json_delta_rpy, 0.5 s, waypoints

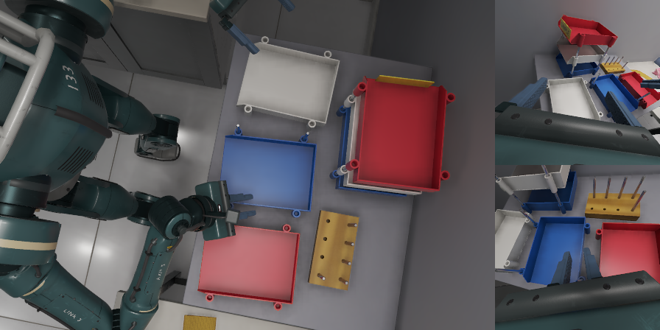R 447 -80 122, 64 25 -73, 36 -93 0, 24. L 425 285 208, 80 -43 -42, -46 -89 5, 110. Base. Camera 453 -116 1100, -2 12 -99, 98 19 0

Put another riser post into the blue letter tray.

{"right": {"position": {"x": 195.1, "y": 4.9, "z": -4.2}, "rotation": {"roll": 0.5, "pitch": -1.9, "yaw": -5.4}}, "left": {"position": {"x": 0.2, "y": -0.1, "z": -0.3}}, "base": {"forward": -0.2, "left": 0.1, "turn_left": 0.0}}
